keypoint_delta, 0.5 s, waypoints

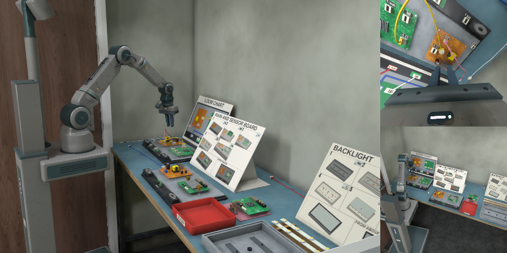R -118 470 2050, 9 99 14, -86 1 51, 17. Base. Camera 1431, 0 23 97, 100 0 0

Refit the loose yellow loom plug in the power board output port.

R483564446485503490491502482 B500500500
